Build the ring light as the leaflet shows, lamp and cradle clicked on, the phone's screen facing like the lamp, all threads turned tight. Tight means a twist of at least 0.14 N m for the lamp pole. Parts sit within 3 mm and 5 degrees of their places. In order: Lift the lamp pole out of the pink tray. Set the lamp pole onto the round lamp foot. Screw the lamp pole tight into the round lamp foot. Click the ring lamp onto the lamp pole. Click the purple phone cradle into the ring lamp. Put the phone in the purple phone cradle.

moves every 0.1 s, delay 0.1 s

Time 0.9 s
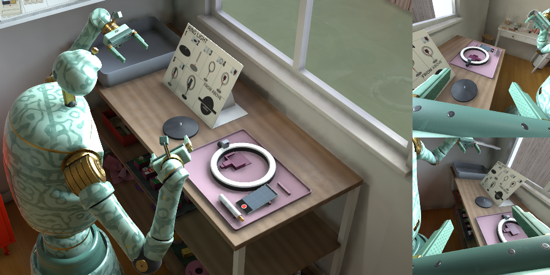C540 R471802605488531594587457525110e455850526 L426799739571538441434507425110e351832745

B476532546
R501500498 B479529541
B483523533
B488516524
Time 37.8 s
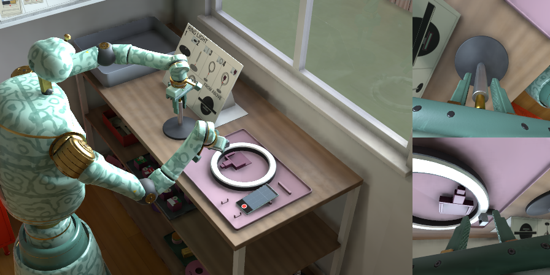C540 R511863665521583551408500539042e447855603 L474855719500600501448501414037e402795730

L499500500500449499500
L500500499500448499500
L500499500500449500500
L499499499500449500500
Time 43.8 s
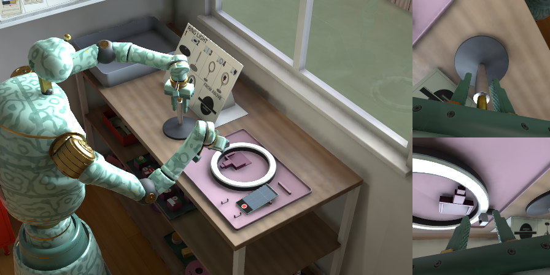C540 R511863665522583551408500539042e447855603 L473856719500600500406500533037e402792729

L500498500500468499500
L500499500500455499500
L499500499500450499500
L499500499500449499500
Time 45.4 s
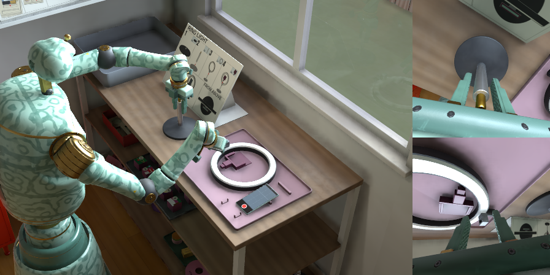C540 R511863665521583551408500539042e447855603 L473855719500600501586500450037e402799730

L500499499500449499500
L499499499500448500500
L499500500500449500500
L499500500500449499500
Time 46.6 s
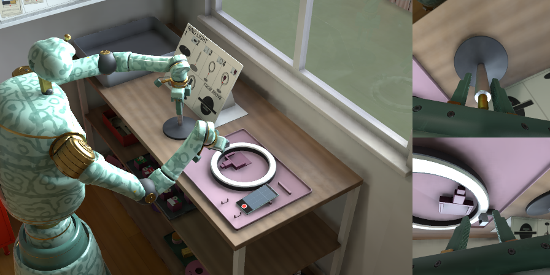C540 R511863665521583551408500539042e447855603 L474855719500600501515499599037e402804729

hold
hold
hold
L499500499500502500500
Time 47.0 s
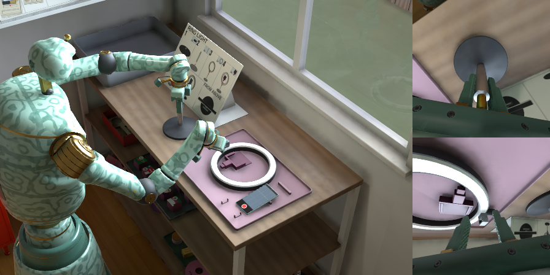C540 R511863665521583551408500539042e447855603 L473855720500600500514500599022e402804730

L499501499500509500500
L499502499501518500500
L499502499501533500500e500501501
L499502499501546500500
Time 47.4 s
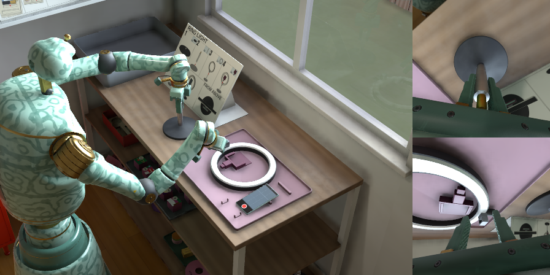C540 R511863665522583551408500539042e447855603 L473855720500600500534500594022e402804730

L499502499501552500500
L500502499501552501500
L500502499501551501500
L499502499501552501500
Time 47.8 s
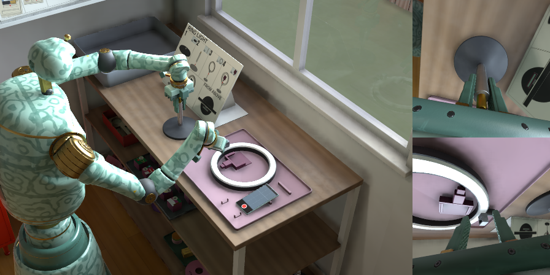C540 R510863665522583551408500539042e448855603 L473855720500600500585500552022e402802730

L499502500501553501500
L500501500501552501500
L500501500501552501500
L500501500501552501500
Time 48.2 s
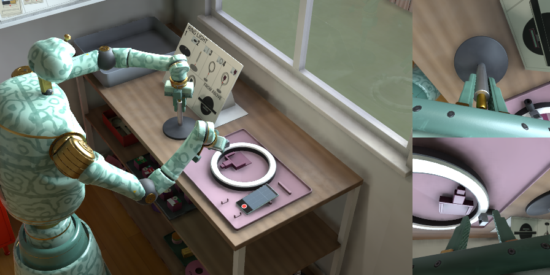C540 R510863665522583551408500539042e447855603 L473855719500600500597500476022e402799730

L500501500501552501500
L500501500501551501500
L500501500501552501500
L500501500501552501500
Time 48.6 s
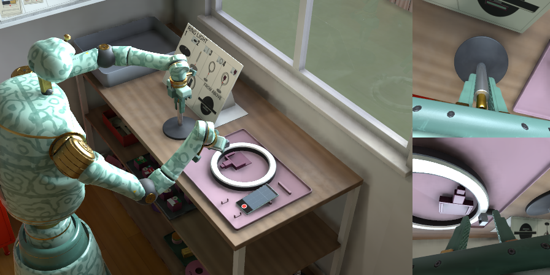C540 R510863665522583551408500539042e448855603 L473856719501600500551499414021e401797731

L500501499501552501500
L500501499501552501500
L500501499502551501500
L500501499502552501500e502500497
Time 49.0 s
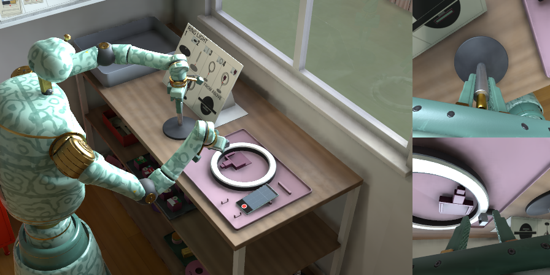C540 R510863665522583551408500539042e448855603 L473856720501600499465500406021e401794730

L500501499502552501500
L500501499502552501500
L500501499502552501500
L500501499501552501500
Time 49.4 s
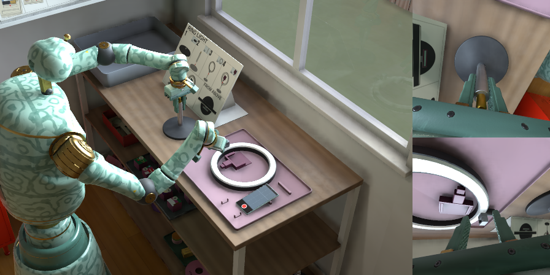C540 R510863665522583551408500539042e447855603 L473856720501600500413500450022e402794730

L500501499501552501500
L500501499501548501500
L500501499501530500500
L500500499501511500500
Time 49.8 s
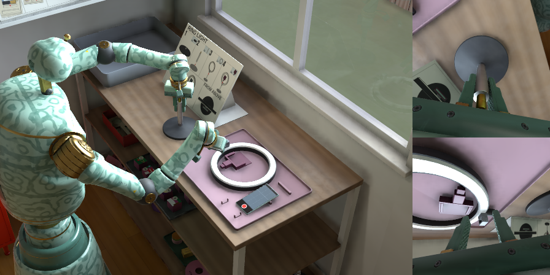C540 R510863665522583551408500539042e447855603 L473856720500600500405500530021e402792730

hold
hold
L500500499501500500515
hold
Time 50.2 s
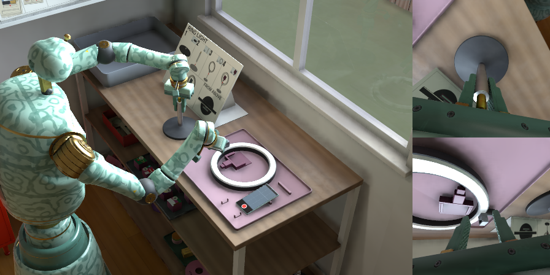C540 R511863665522583551408500539042e447855603 L473856720500600500406500534024e402792729

hold
hold
L499499500500499500500
L499499500500492500500
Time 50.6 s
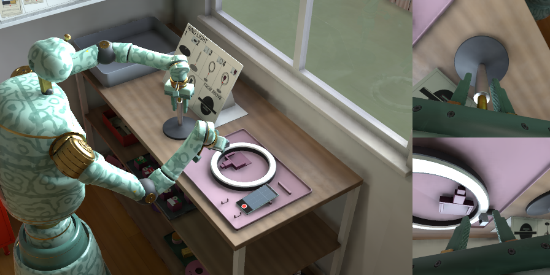C540 R511863665522583551408500539042e447855603 L474856719500600500406500534036e402792729

L500498500500482500500
L500498500500467500500
L499499499500455499500
L499500499500450499500
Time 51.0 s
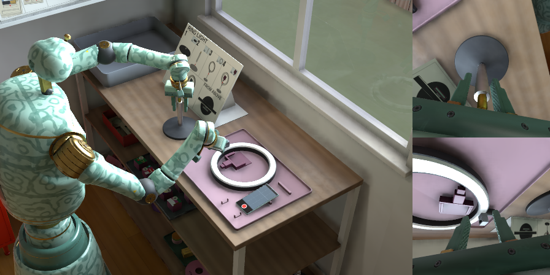C540 R511863665522583551408500539042e447855603 L474855720500600500400500505036e402792729

L499500500500448499500
L499500500500449499500
L500500500500449499500
L500499500500449500500e500507500
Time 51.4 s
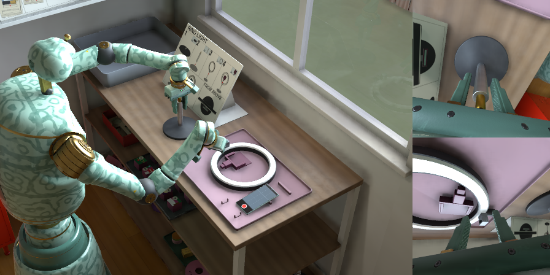C540 R511863665521583551408500539042e447855603 L473856719500600500426500433036e402794730

L499499499500449500500
L499500500500449499500
R499499500 L500499500501449499500
L500499499500449499500
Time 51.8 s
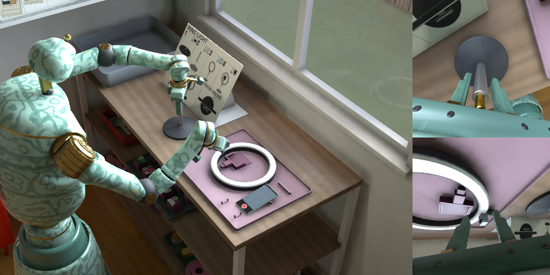C540 R511863665521583551408500539042e448855603 L473856719500600500495500400036e402796730

L499500499500449499500
L499500500500448500500
L499500500500448500500
L500499499500449499500
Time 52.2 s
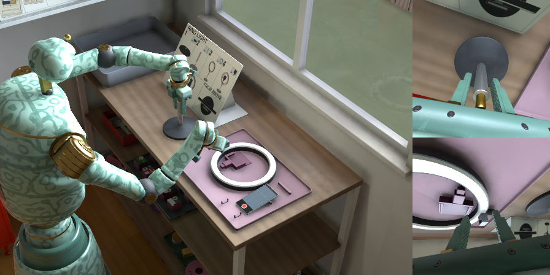C540 R510863665522583551408500539042e447855603 L473856719500600500575500434036e402798730

L499499500500449499500
L499499500500449499500
L499500500500449500500
L500500499500449500500
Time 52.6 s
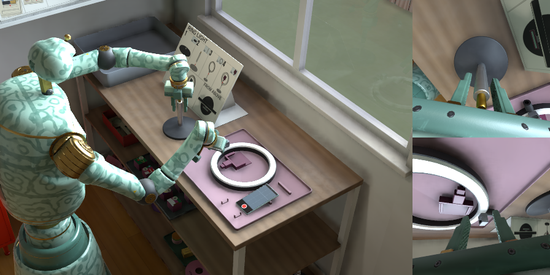C540 R510863665521583551408500539042e447855603 L473855720501600500600499507036e402800730

L500499499500449499500e501509499
L499499500500448499500
L499500500500448500500
L500500499500449500500
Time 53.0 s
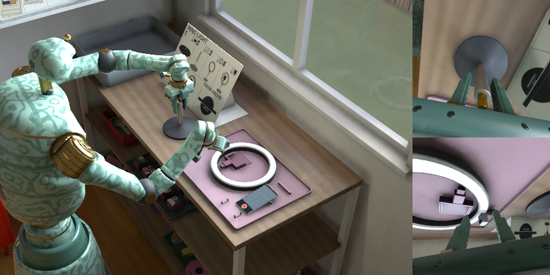C540 R510863665522583551408500539042e447855603 L473855719501600500572499569036e402803730

L500500499500452499500
L499499500500471499500
L499499500500490500500
L499500500
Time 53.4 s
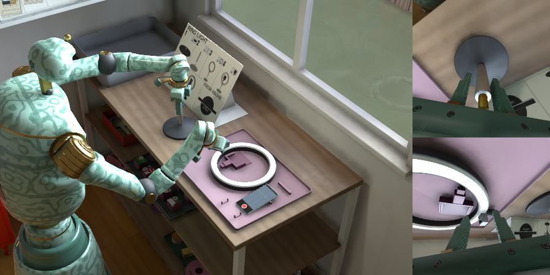C540 R510863665521583551408500539042e447855603 L473855719501600500516500599036e402805730

L499500500500501500464
hold
hold
hold
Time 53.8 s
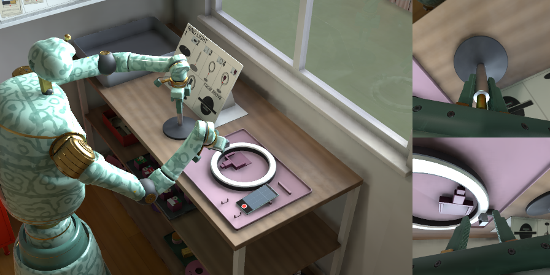C540 R510863665521583551408500539042e447855603 L473856720500600500515500599022e402805730

L500500499501501500500
L500502499501508500500
L500504499501518500500
L500505499501533500500
L500505499501546501500
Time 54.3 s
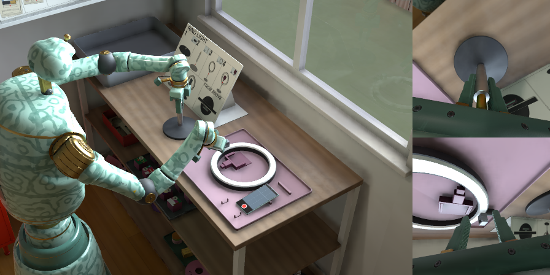C540 R510862665522583551408500539042e447855603 L473856720500600500528500596022e402804730

L500505499501550501500
L499505499501551501500
L500505499501552501500
L500505499501553501500
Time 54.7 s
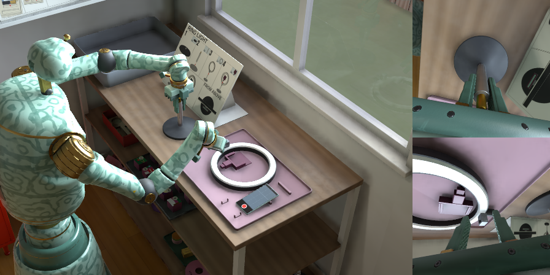C540 R510863665522583551408500539042e447855603 L473856720501600500585500553022e402802730

L500505499501553501500
L500505499501552501500
L500505500501552501500
L500505500501552501500
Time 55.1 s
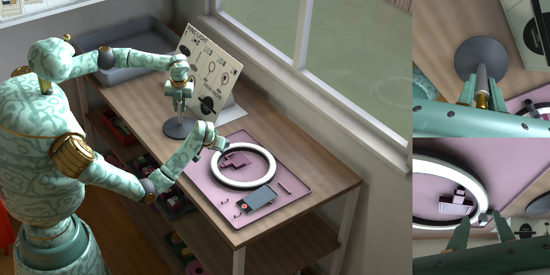C540 R510863665522583551408500539042e447855603 L473856720500600500597500476022e402799730

L500504499501553500500
L500504499501552500500
L500504499501552501500
L500504499501552501500
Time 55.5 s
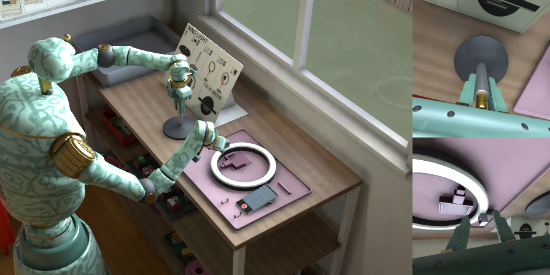C540 R510863665522583551408500539042e447855603 L473856720500600500551499414022e402797730

L500504499501553501500
L500504499501552501500e502501498
L500504499501552501500
L500504499501552501500
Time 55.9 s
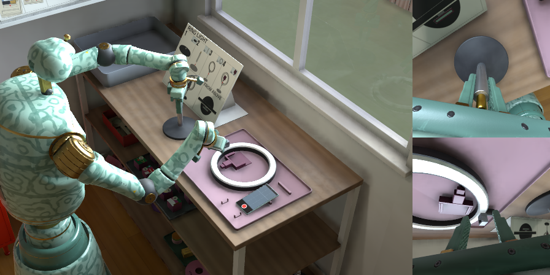C540 R510863665522583551408500539042e447855603 L473856720500600499474500403022e402795730

L500504499501552501500
L500504499502552501500
L500504499502553501500
L500504499501552501500
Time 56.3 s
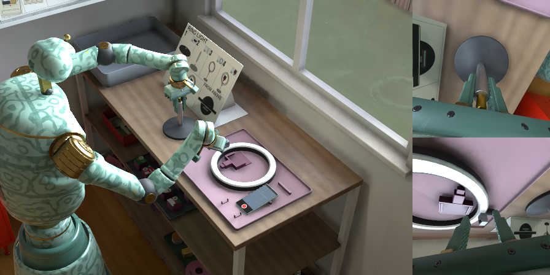C540 R510863665522583551408500539042e447855603 L473856720500600500413500450022e402794730

L500504499501552501500
L500504499501549500500
L500503499500532500500
hold
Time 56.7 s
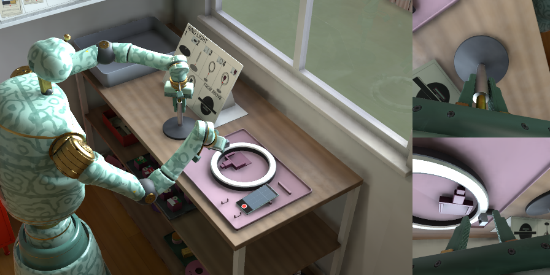C540 R510863665522583551408500539042e447855603 L473856719501600501404500529022e402792730

hold
hold
R499507504497500502500 L500501500500502500539
R497515507494501503500 L500499500
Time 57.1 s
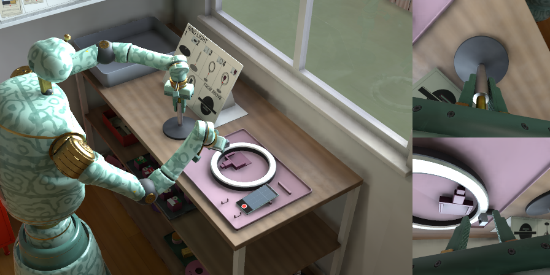C540 R510863665521584550408500539042e448855604 L473856719500600500405500532022e402792729

R497519509493501502500
R498522509494501502500
R500522507
R501520505
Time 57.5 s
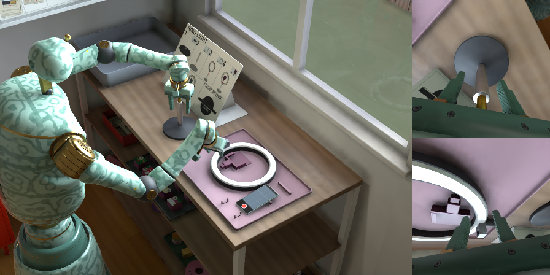C540 R510871669519589542408500540042e447854606 L473856719500600500406500534061e402792729

R501516503
R501511501
R500505501
R499501500500500500460 L500497500
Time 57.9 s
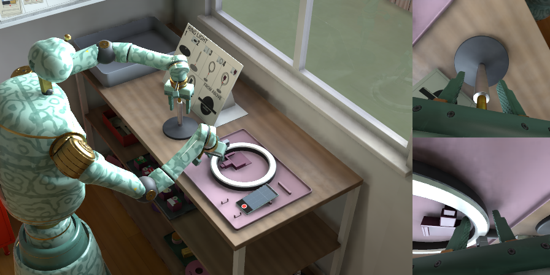C540 R510878670518589542408500540042e447855605 L473856719500600500406500534061e402792729

R499499500500500500460 L500488500
R499498500500500500472 L499477499
R500492500 L499466499
R500484499 L499458500
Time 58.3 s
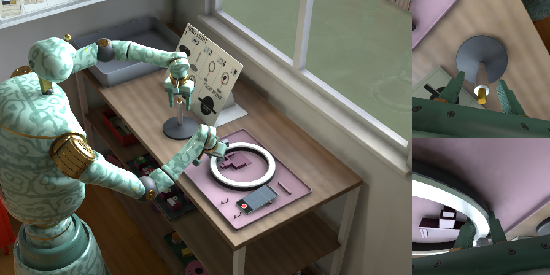C540 R510879670518589542408500540025e447855605 L473851719500600500406500534061e402789729

R499476499 L499463500
R499471499 L499474499
R499475500 L499487499
R499482500
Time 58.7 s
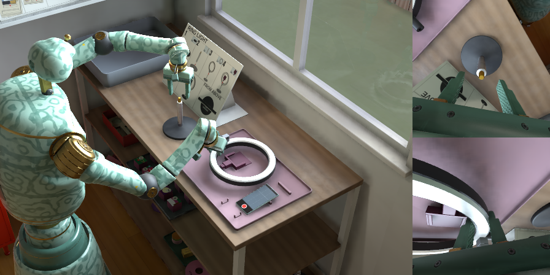C540 R510870670518589542409499540025e449853607 L473836719501600500406501534061e401781728

R500490500 L500499500
R500495500
hold
hold
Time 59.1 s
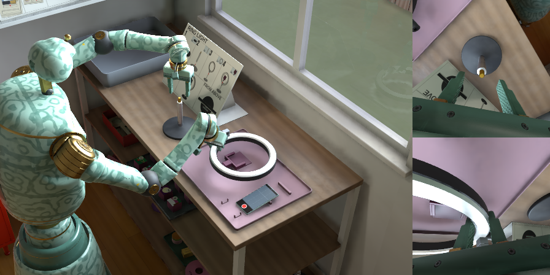C540 R510865670518589542408499540025e450851609 L474835719500600500406500534061e401780727

L501498508503498497540
R499499500499499498500 L504496518505495494540
R496497501499497495500 L506494527507492492538
R492494502499495492500 L508493533508491490500
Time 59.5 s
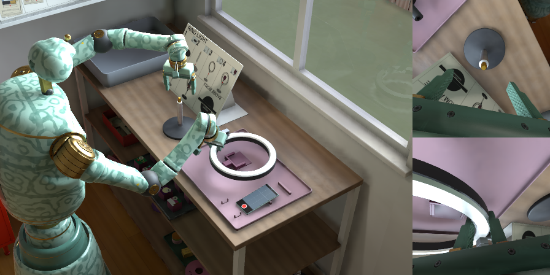C540 R510865671519589542408502538025e449852608 L475833727508599507404505527110e399779730

R487492503498493489500 L508492534509491488500
R485492504497491486500 L507490534509491487500
R484491505497490485500 L507489535508491487500
R484490505497490486500 L507488534507491486500e487502516
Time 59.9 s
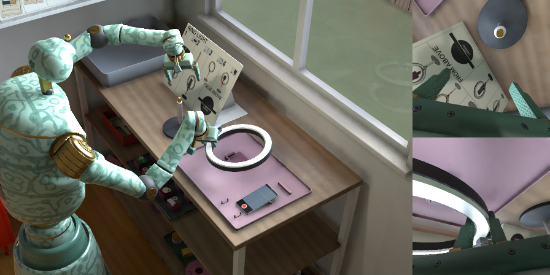C540 R504862673531585542406522525025e446856606 L479830742524595522403521515110e394778736

R485490506497490486500 L506487532507492486500e487503516
R485489507497490486500 L505486533507492485500
R486488506498490486500 L505484531505493485500
R486488506498490486500 L504483529504493484500
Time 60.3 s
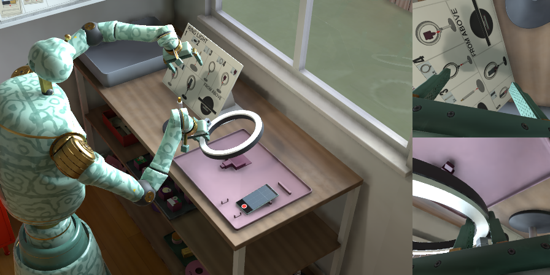C540 R498858675540581544409539511025e444858604 L482825755538586533408538507110e389779742

R487488507497490486500 L503483528504494483500
R487486508497490486500 L502483528503495483500
R487485508498490485500 L501483526502496483500
R488485508498490486500 L500482522501497483500
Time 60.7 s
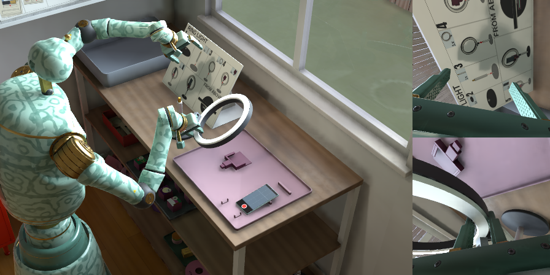C540 R492853679549573548419558495025e444859601 L483817768555573541420560501110e382780748

R488485508497490486500 L499481519500498483500
R488484509498490486500e502498497 L498481517499499482500
R489484509498490486500 L496483514497500482500
R489484509498490486500 L495484510496501483500
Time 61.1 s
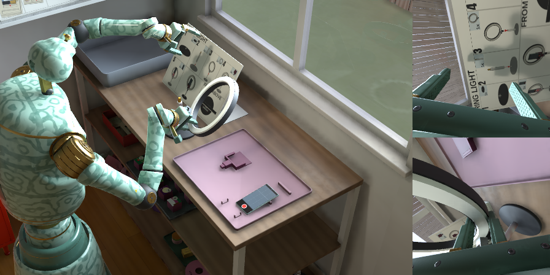C540 R488847683555564553434573480025e446858599 L483809776571556543439579498110e373784755

R489483509498490485500 L494485507494503484500
R490482509498490486500 L492486503493505485500
R490481510498490486500 L490488500492506485500
R490481511498490486500 L488490497491507486500
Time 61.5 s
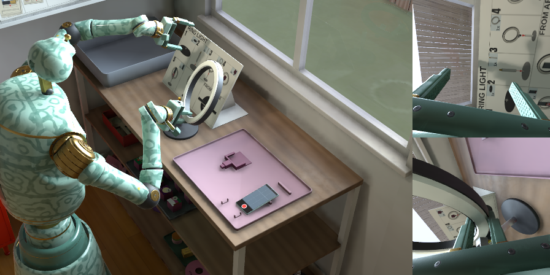C540 R483840687558554560456584468025e449855598 L480803779585541534459591492110e363789760

R490481511498490486500 L487493493490508488500
R491481510499490486500 L486495489489508490500
R491480511499490486500 L484496486488509491500
R492479511498490486500 L483498484488511492500
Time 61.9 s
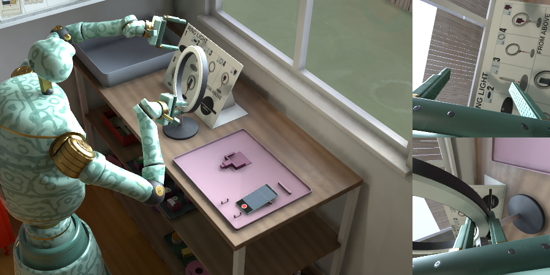C540 R480832692559544568481589459025e454851597 L474800776594529518474595481110e352795763

R492479511498490486500 L481500483487511493500
R492479512499490486500 L480501481487511495500
R492479512499490486500 L480502478487512496500
R493479512498490487500 L479503477487512497500
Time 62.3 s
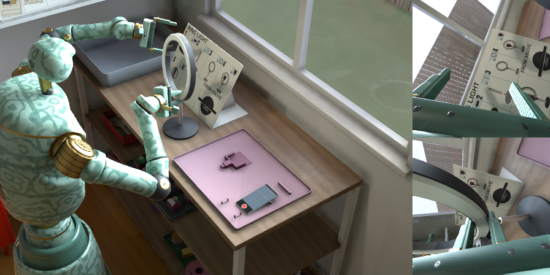C540 R476823698556535576507589454025e459845598 L466800768598521498479592467110e342799765

R495479513498490487500 L477505476487512499500
R499481515499491488500 L476506475487513500500
R509489516500494492500 L475507474487514501500
R518497516 L475507473487514502500
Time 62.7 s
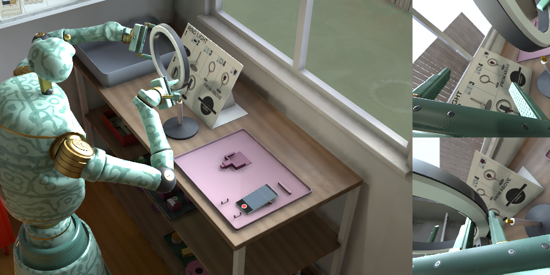C540 R476815705550528582530583453025e464837599 L455802758596517477474584453110e332804765

R518500512 L474507473487513502500
R513501508 L472508472488514503500
R506500503501500500500 L471508472488514504500
L471508473489513505500
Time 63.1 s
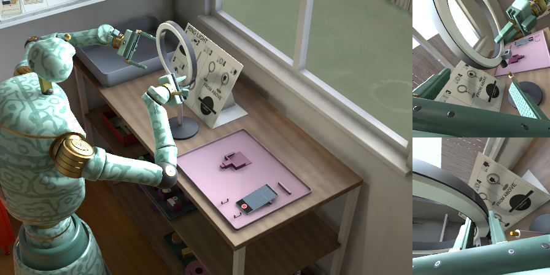C540 R483816710549527583532583454025e465834601 L444806747589514456461573444110e324808763

L476507477491512504500
R499499499501500501500 L483505483493509503500
L490503491
hold
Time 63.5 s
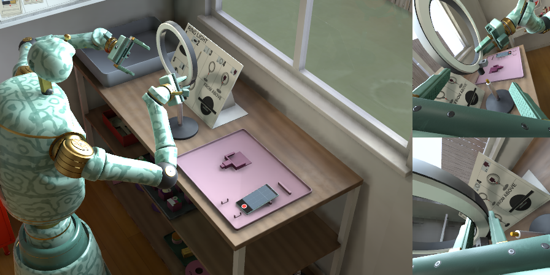C540 R483816710549527583532583454025e465834601 L435809739581513443449564442110e319808762

L499499498500501500500
hold
hold
hold
L499500499
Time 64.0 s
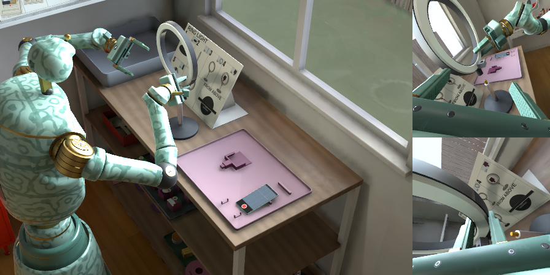C540 R483816710549527583532583454025e465834601 L434809738580513442448563443110e318808762

hold
hold
L500500499
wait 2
R500503499
R501508498 L499499500
R502513497499500500500
